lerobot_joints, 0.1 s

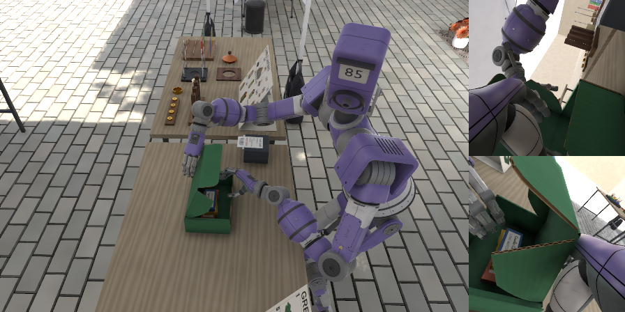R joints 68 36 -25 89 71 -84 -37, 557 -186 123, 1 0 -100, 47 88 1, 96, tips 15 -12 123, 20 107 124, 4 106 125, -12 106 122. L joints 41 27 -55 123 -12 -34 4, 450 -75 103, 75 -22 -62, -21 81 -54, 55, tips 15 -12 125, 21 -83 126, 5 -82 125, -13 -84 122. Torso joints 429. Base. Camera 573 856 1108, -12 -73 -67, -99 14 1
{"right_j1.pos": 68.4, "right_j2.pos": 35.8, "right_j3.pos": -25.4, "right_j4.pos": 88.6, "right_j5.pos": 71.2, "right_j6.pos": -84.3, "right_j7.pos": -36.8, "right_grip.pos": 100, "right_thumb_x.pos": 14.7, "right_thumb_y.pos": -12.0, "right_thumb_z.pos": 122.6, "right_index_x.pos": 19.9, "right_index_y.pos": 107.3, "right_index_z.pos": 123.6, "right_middle_x.pos": 3.5, "right_middle_y.pos": 106.5, "right_middle_z.pos": 125.3, "right_ring_x.pos": -12.3, "right_ring_y.pos": 106.5, "right_ring_z.pos": 121.5, "left_j1.pos": 40.9, "left_j2.pos": 26.5, "left_j3.pos": -55.4, "left_j4.pos": 122.6, "left_j5.pos": -11.8, "left_j6.pos": -33.8, "left_j7.pos": 3.8, "left_grip.pos": 58, "left_thumb_x.pos": 14.8, "left_thumb_y.pos": -12.0, "left_thumb_z.pos": 124.6, "left_index_x.pos": 21.2, "left_index_y.pos": -82.9, "left_index_z.pos": 125.5, "left_middle_x.pos": 4.6, "left_middle_y.pos": -81.6, "left_middle_z.pos": 125.2, "left_ring_x.pos": -12.7, "left_ring_y.pos": -83.5, "left_ring_z.pos": 122.0, "t1.pos": 429.2, "forward.pos": 0.0, "left.pos": 0.0, "turn_left.pos": 0.0}

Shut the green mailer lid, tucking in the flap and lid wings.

{"right_j1.pos": 67.2, "right_j2.pos": 35.9, "right_j3.pos": -25.7, "right_j4.pos": 89.0, "right_j5.pos": 71.0, "right_j6.pos": -83.9, "right_j7.pos": -37.1, "right_grip.pos": 99, "right_thumb_x.pos": 14.7, "right_thumb_y.pos": -11.9, "right_thumb_z.pos": 122.6, "right_index_x.pos": 23.0, "right_index_y.pos": 104.0, "right_index_z.pos": 125.2, "right_middle_x.pos": 3.6, "right_middle_y.pos": 106.4, "right_middle_z.pos": 125.0, "right_ring_x.pos": -12.3, "right_ring_y.pos": 106.7, "right_ring_z.pos": 121.5, "left_j1.pos": 41.0, "left_j2.pos": 27.0, "left_j3.pos": -56.2, "left_j4.pos": 122.3, "left_j5.pos": -8.5, "left_j6.pos": -36.0, "left_j7.pos": 4.5, "left_grip.pos": 59, "left_thumb_x.pos": 15.2, "left_thumb_y.pos": -11.0, "left_thumb_z.pos": 124.7, "left_index_x.pos": 21.4, "left_index_y.pos": -83.3, "left_index_z.pos": 125.5, "left_middle_x.pos": 3.6, "left_middle_y.pos": -83.2, "left_middle_z.pos": 125.2, "left_ring_x.pos": -12.6, "left_ring_y.pos": -83.3, "left_ring_z.pos": 122.0, "t1.pos": 429.2, "forward.pos": -0.2, "left.pos": 0.0, "turn_left.pos": 0.0}
